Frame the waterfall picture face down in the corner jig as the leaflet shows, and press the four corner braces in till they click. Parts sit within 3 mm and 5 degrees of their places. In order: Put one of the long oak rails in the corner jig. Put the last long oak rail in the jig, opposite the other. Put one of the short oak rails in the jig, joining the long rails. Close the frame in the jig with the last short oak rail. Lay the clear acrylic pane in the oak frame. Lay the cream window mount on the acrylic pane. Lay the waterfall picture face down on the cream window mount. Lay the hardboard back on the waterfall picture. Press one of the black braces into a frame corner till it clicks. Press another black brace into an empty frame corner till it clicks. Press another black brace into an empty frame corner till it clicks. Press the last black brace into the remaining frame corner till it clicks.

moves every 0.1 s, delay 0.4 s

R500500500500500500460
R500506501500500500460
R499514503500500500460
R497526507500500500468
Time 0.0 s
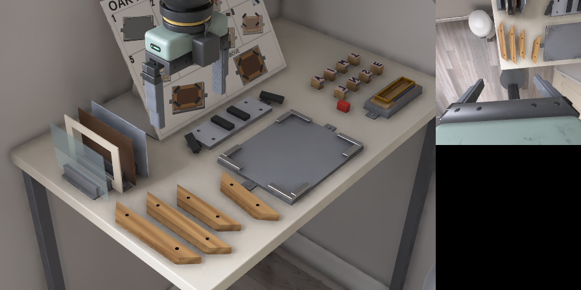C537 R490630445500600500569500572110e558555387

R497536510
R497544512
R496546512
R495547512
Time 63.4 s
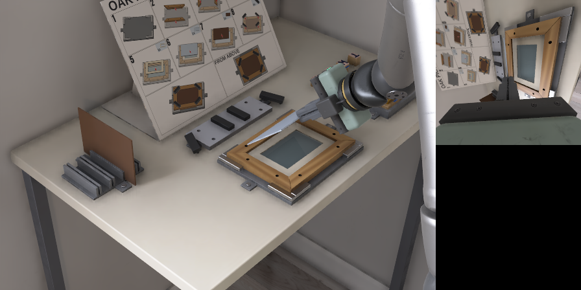C537 R540677507446567550550574454001e560566421

hold
R500500500
hold
hold
R500504500499500502500
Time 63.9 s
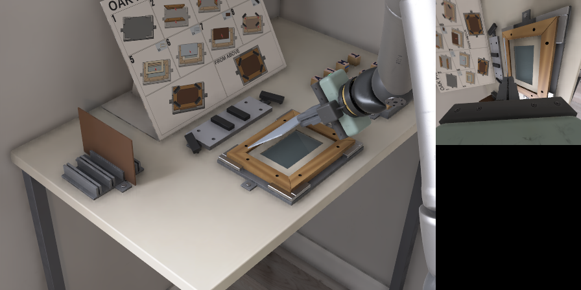C537 R540678507446567551549574454001e559568423

R499508501498500503500
R500508501498500502500
R500506501
R501503502
hold
R500501500502500498500
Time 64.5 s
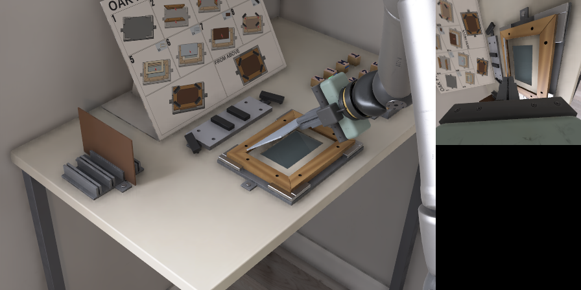C537 R539681507444567549547574452001e559569425

R498503499503500497500
R498503500502500498500
R499502501
hold
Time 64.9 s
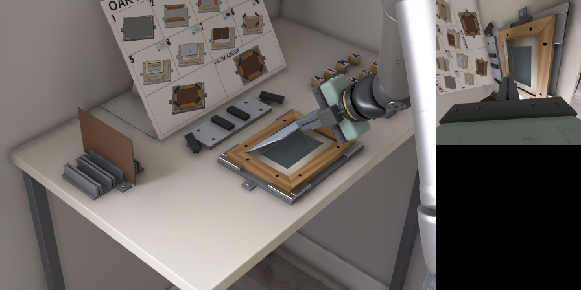C537 R540682508444567549547574453001e559570427

hold
R500500500500500500516
hold
hold
hold
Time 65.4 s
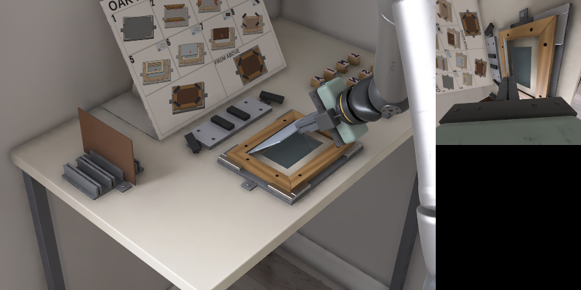C537 R539683508446567551549574454001e558570427

R500501500
R501504499
R503507497500500499500
R505510495
R505513495
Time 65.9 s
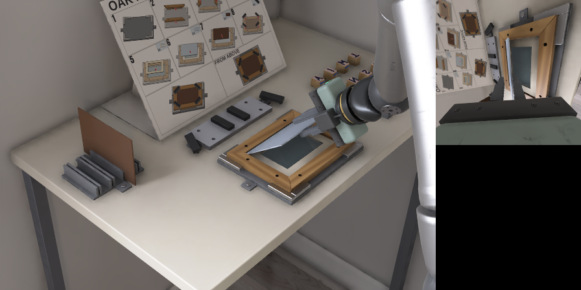C537 R539683508446567551549574454017e558570427

R505515496
R504515496
R503513497
R503511497
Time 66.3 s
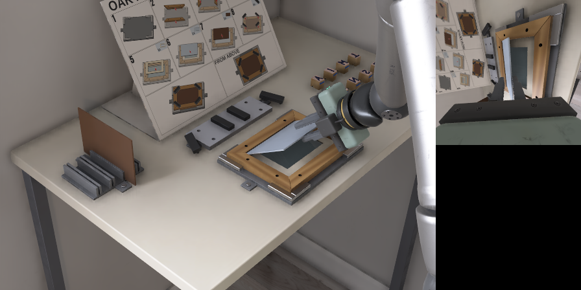C537 R540686507446567551550574454017e558571428

R504507496
R505502495
R505500495
R505499495
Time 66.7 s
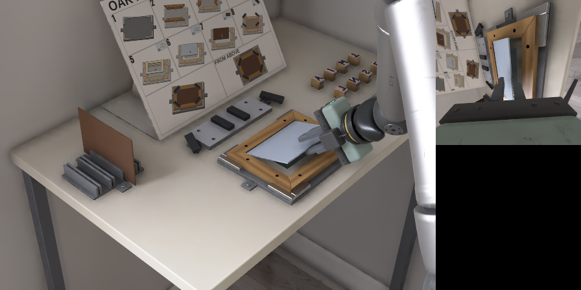C537 R542691505446567551549574454017e557575432

R505495495
R505492496
hold
R501499499
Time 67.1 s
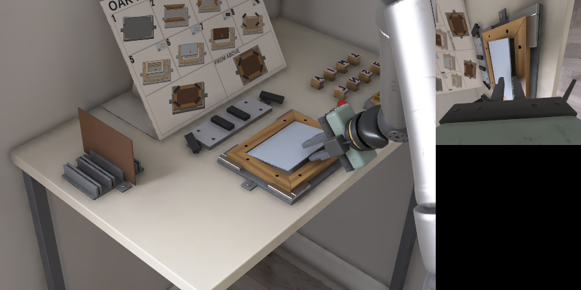C537 R544694503446567551549574454017e558575433

hold
hold
R489498500499496498500
R477496499498490495500
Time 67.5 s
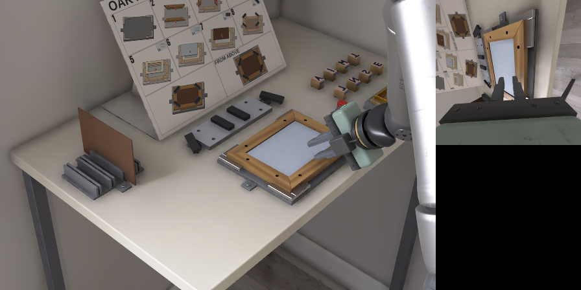C537 R546692501446567551549574455017e559573431

R464493498497484492500
R455491498496480490500
R450490498497479488500
R449490498497478488500
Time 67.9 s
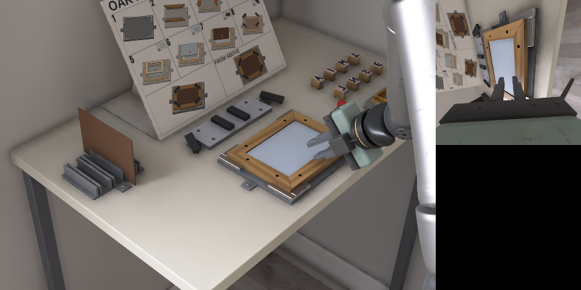C537 R544691501446568549551573455017e558573430

R449489498498478488500
R449490498498477487500e467508493
R450490497499477487500e465511494
R450490498500478487500
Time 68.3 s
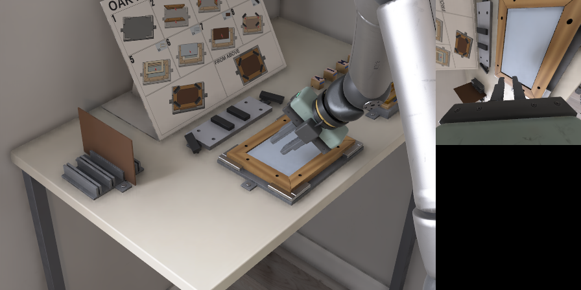C537 R526688500446578531572562470017e552571426

R451489499500478488500
R451490499500478488500
R452490500501478488500
R451489500502477488500
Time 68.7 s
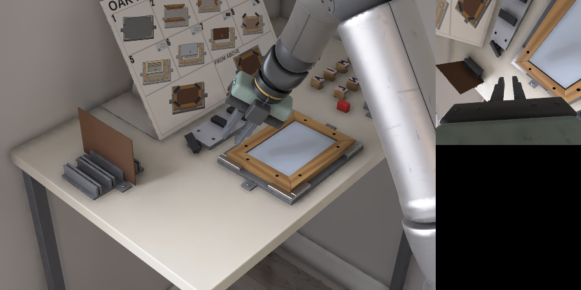C537 R503683499455589511589546497017e538574423

R451489501503477488500
R451489501504478488500
R453489502504479489500
R456489503504480490500
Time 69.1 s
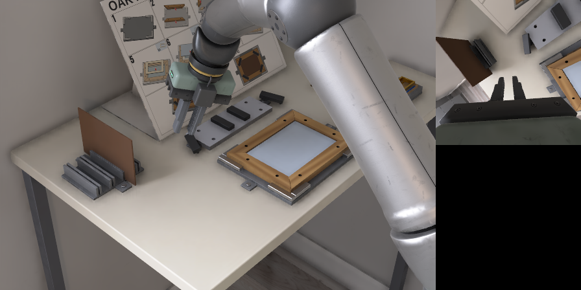C537 R484679499469595500592530524017e524582422

R465492502503484492500
R476494501502489495500
R488496501501494498500
hold
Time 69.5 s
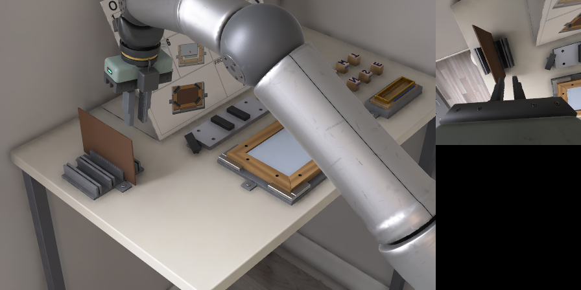C537 R460673499491600497580509559017e512597425

hold
hold
R500509500
R500517500
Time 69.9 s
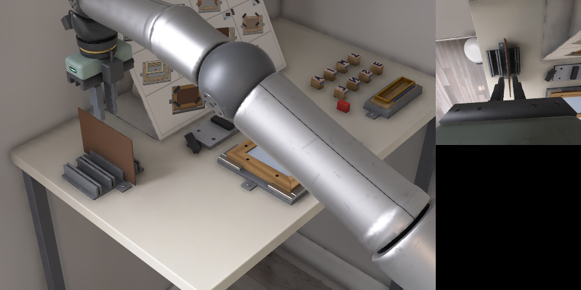C537 R449670499500600500569500573017e506610430

R500519500
R500516500
R500509500
hold
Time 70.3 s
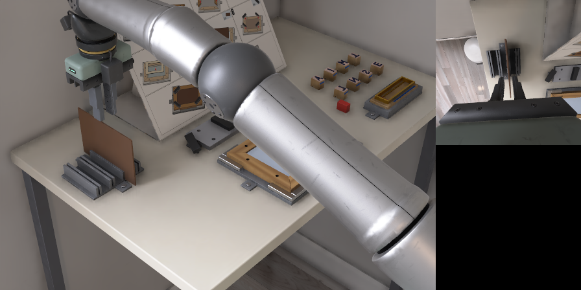C537 R449672499500600500568500573017e506610429

hold
R500500500501500500494
hold
R500500500500500500500
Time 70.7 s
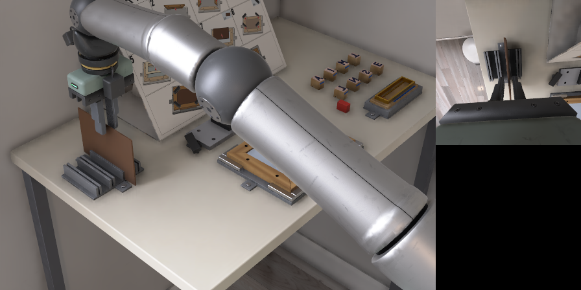C537 R449678499500600500568500573017e505611429

R500500501499500500496
R500500500
R500500500500500500497
hold
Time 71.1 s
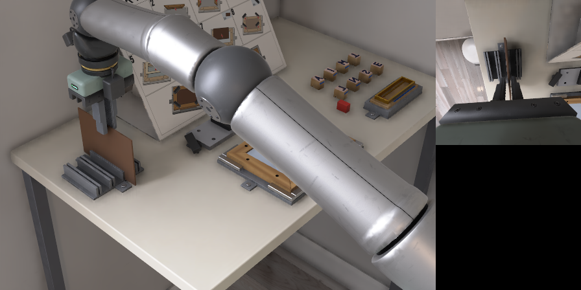C537 R449678499500600500568500573011e505611429

hold
R500498500
R500490500
R502481498500500500504
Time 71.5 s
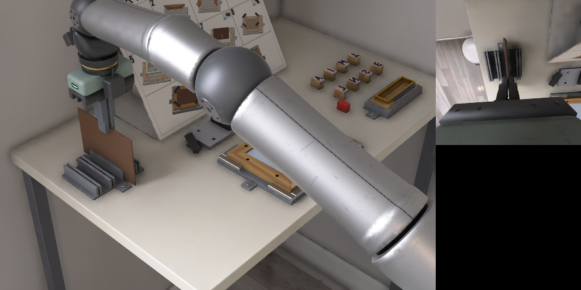C537 R449678499500600500568500573002e505611429

R512479489e502473482
R523481478e506454469
R532486471500502500500
R538492471499504501500
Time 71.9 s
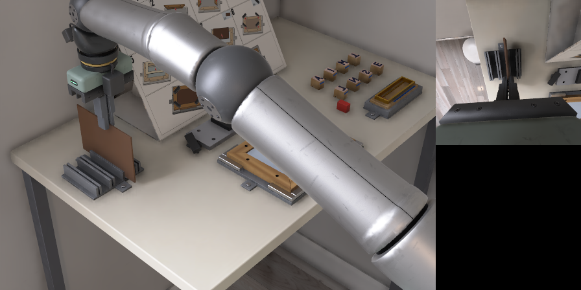C537 R449677499500600500568500573002e505611429

R543497477498509504500
R546499487496516508500
R547502499494522511500
R546503507494526513500
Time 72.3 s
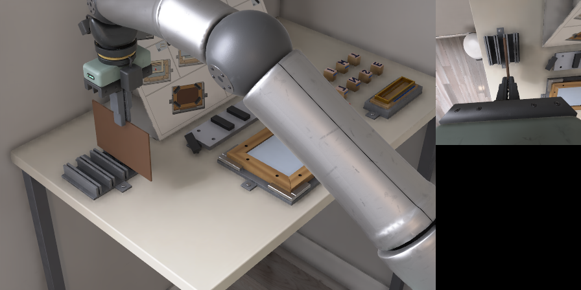C537 R458669491499600500569501572002e509594418

R545504512494527514500
R544503513495527514500
R543503514496527514500e526489504
R543503514498527514500
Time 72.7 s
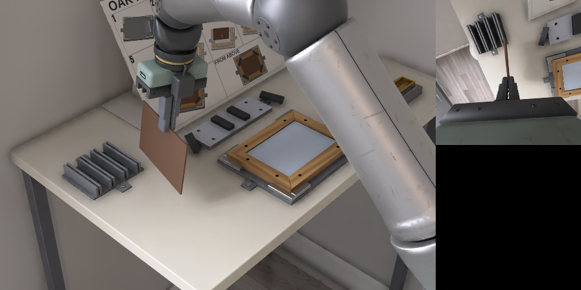C537 R478668485487599496583513554002e522577412

R543503515500526514500
R543502515501525514500
R541502515503524513500
R540502515504524512500
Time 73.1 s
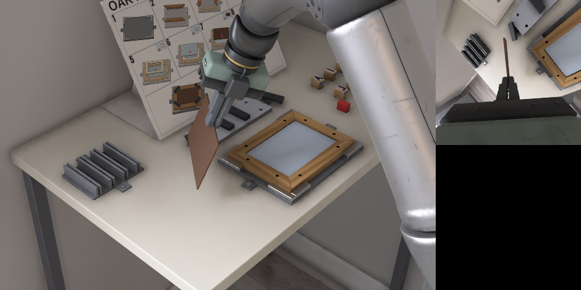C537 R497670491464593499592535515002e535571415

R540502515504524512500
R540502515505523512500
R538505514505522512500e512501507
R534509513504520511500
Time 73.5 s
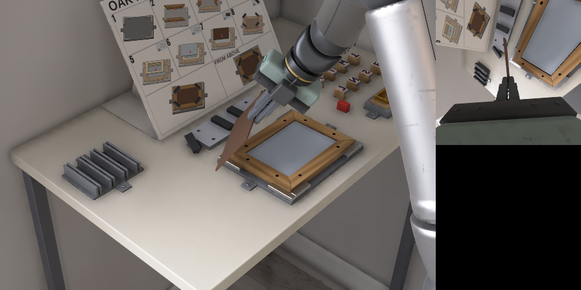C537 R518671499447582521579557477002e547567416

R522514509503513506500
R510516504501506502500
R502511501500502501500
hold
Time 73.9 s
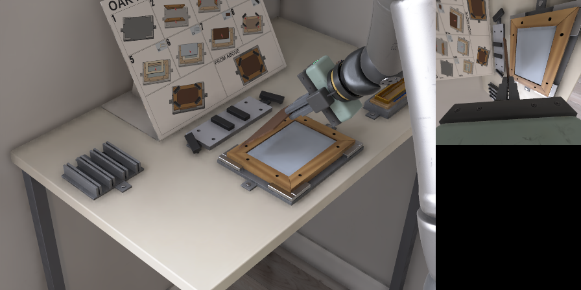C537 R534673504444571542559570459002e555566418

hold
hold
hold
R500500500
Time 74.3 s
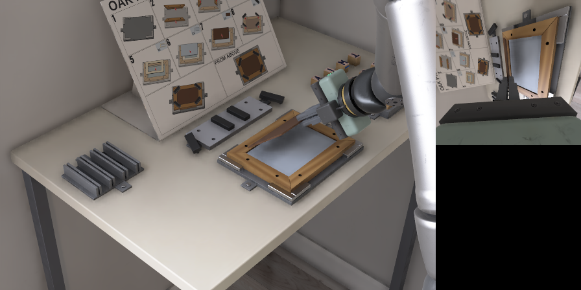C537 R540679507446567551549574454002e555569423

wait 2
R499503500499500501500
R498507499498500502500
R499507500
R500505501
R501503502
R501501502
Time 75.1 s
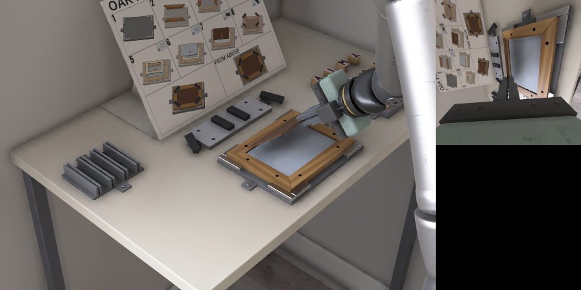C537 R539679507446567550548574454002e555569423

R500501501501500499500
R499501500502500498500
R498502500
hold
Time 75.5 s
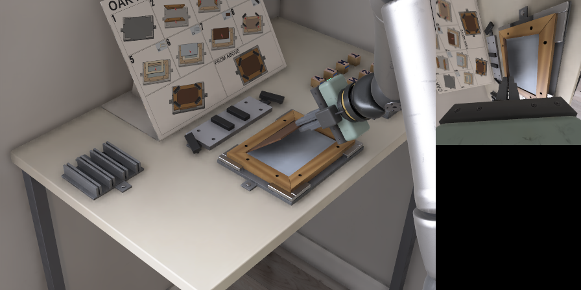C537 R539681507445567549548574453002e554571426

hold
R500500500
hold
hold
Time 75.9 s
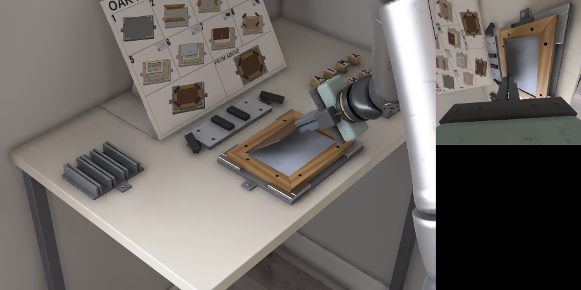C537 R539682508446567551549574454002e554571426

R500500500500500500515
hold
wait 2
R501502499
R503506498
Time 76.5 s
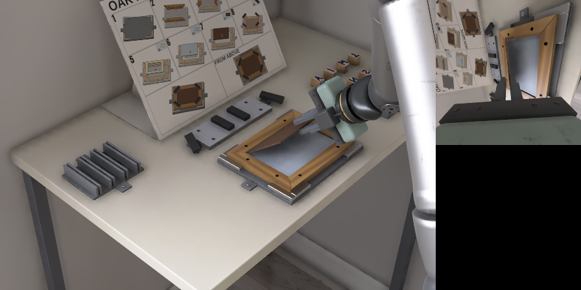C537 R539682508446567551549574454017e554571426

R504510496
R505513495
R505515495
R504515496
R504515497
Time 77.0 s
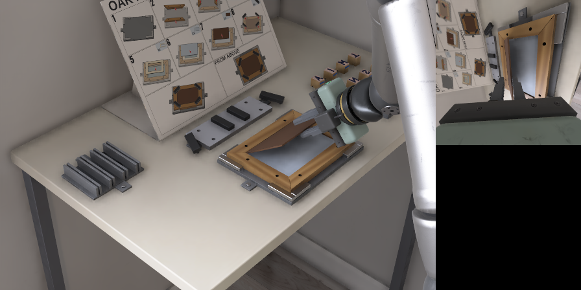C537 R539683507446567551549574454017e554571427

R503514497
R503510497
R504504496
R505500495
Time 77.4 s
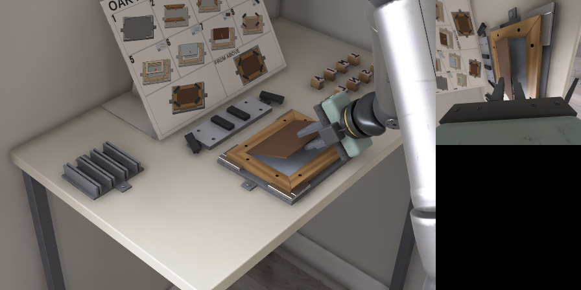C537 R542690505446567551549574454017e553574431

R505499495
R505497495
R505494496
R504494497
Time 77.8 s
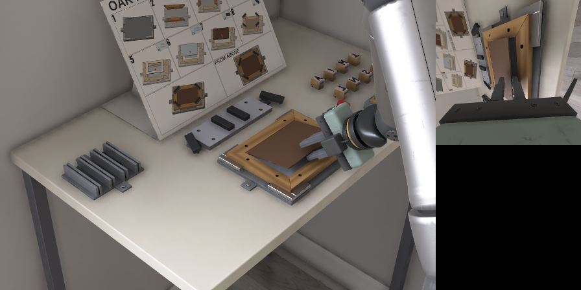C537 R543694504446567551549574454017e553577433

R502497498
hold
hold
R493498502499497497513
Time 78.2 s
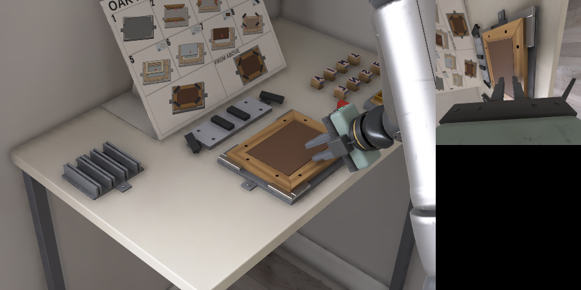C537 R545693502446567551549574454017e554575432

R485496503496493493500
R476494505494488488500
R470493507493485485500
R466493508493484483500
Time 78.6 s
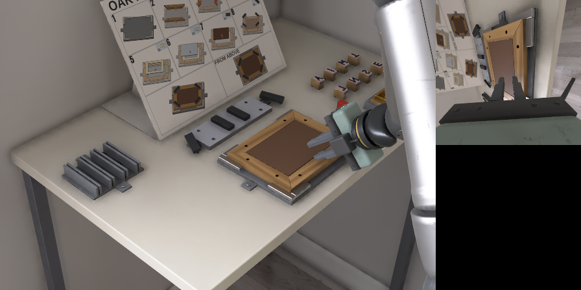C537 R546692501446567551549574454017e555575431

R466494509493484482500
R467496509493483481500
R466498509494483480500e457519498
R466499509495483479500e454524499
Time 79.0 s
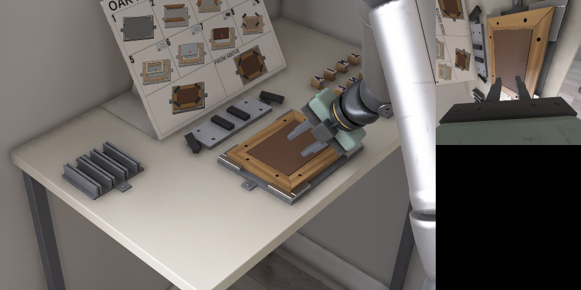C537 R536689503451579536567561459030e550573427

R466501509495483479500e457529501
R467503511496483480500e461533503
R467504511497482480500e464536504
R467505512498482480500e466539505
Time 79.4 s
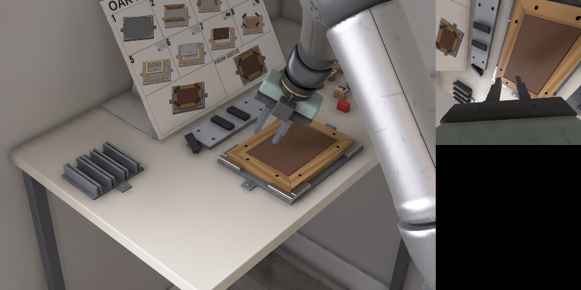C537 R521687507469594517590535475030e534578425

R467507513499482480500
R467508513500483480500
R470508512501484482500
R477507509501487486500
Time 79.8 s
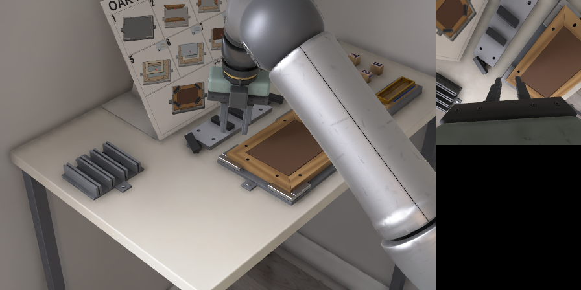C537 R506688512497600507600503500030e517592426

R484505506501492490500
R492502504501496495500
hold
hold
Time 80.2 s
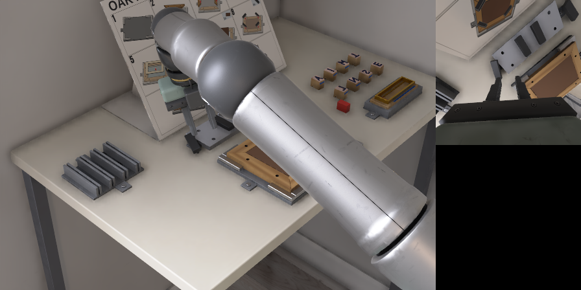C537 R492691517525596509593473525030e505611429

hold
hold
R500509500500500499500
R501518500501500498500
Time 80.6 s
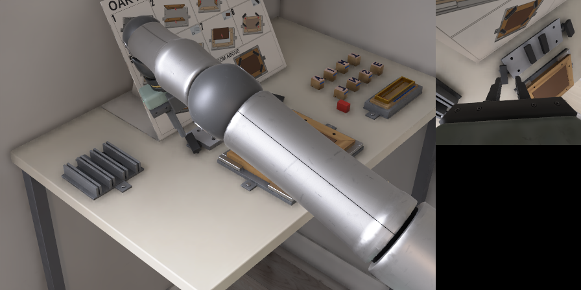C537 R487692519534593512588464532030e503618430

R501521500501500498500
R500517500
R500510500
R500503500
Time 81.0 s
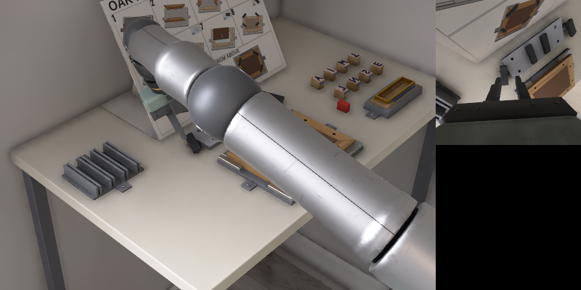C537 R488695519534593513587463532030e502619431

hold
hold
R500500500500500500470
hold
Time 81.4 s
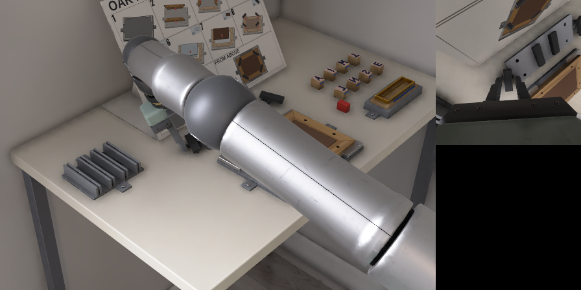C537 R488701519536592513587462532030e501623431

hold
hold
R500498500
R500490500
R503481499499501501500
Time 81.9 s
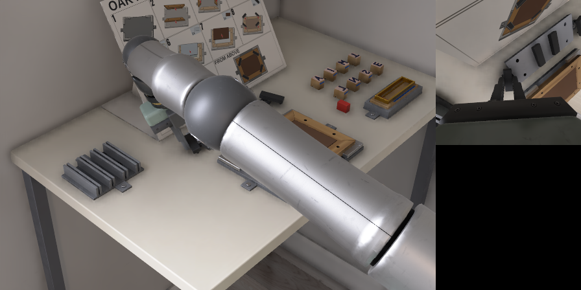C537 R488701519536593513587462532017e501623431

R512475495498504505500
R524476490498508509500
R534485484497512514500
R540495481496514517500e522457492
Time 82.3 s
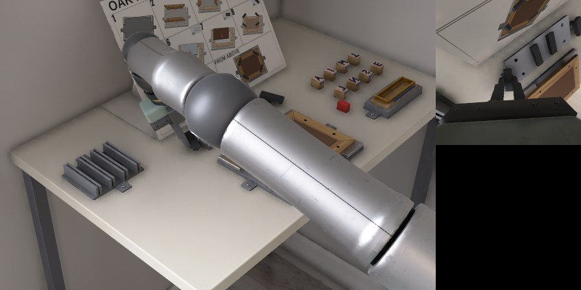C537 R488698519535593513587462532017e501622431

R542500481496514517500
R537501483498513515500
R526506488499509511500
R514511494499505506500
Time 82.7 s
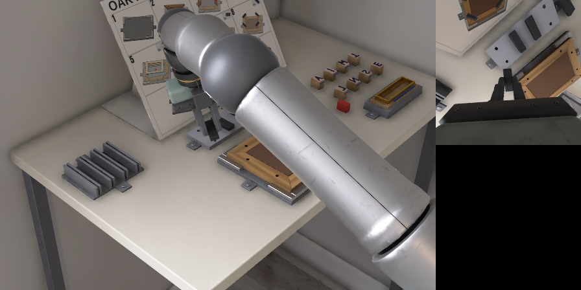C537 R500690514520598505596479520017e507606428

R505509498
hold
hold
hold
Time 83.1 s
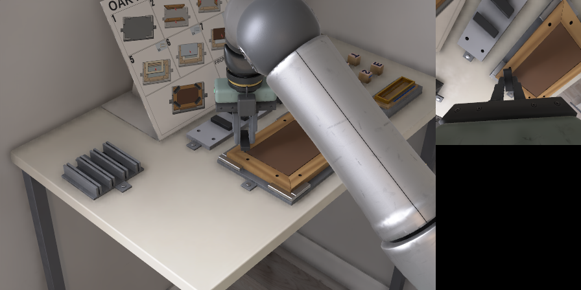C537 R513691508502600501600498505017e517592427

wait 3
R500503500499500500500
R501506500
R501506500499499500500
R500504500
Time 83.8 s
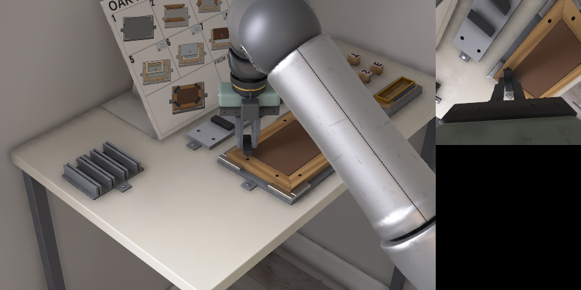C537 R514693507500600500600500503017e518592427

R499503500500500500500
hold
R500501500
R500501500
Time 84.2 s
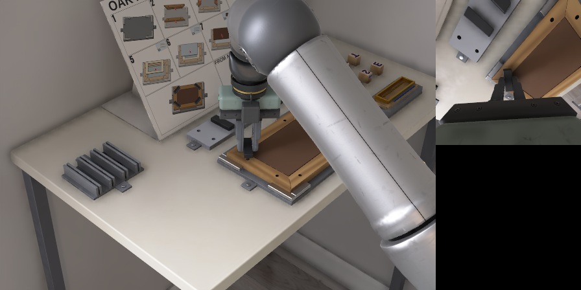C537 R515695507500600499600500504017e518593429

hold
hold
R500504500
R500508500
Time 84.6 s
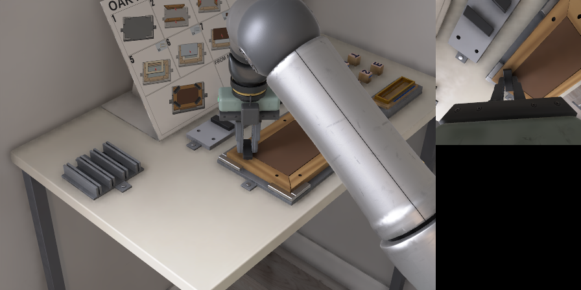C537 R514696507500600499600500504017e518594429

R500511500
R500516500
R500518500
R500519500501500499500
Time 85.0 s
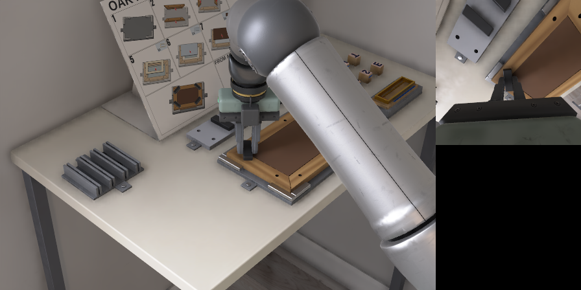C537 R515697507500600499600500504017e518594429

hold
R500518500
R500514500
R500509500
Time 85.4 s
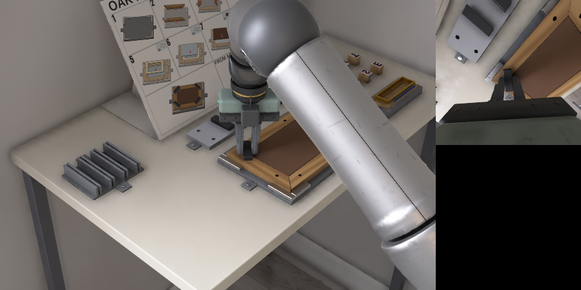C537 R514697507500600499600500504017e518594430

R500504500
R500501500
R500500500
hold
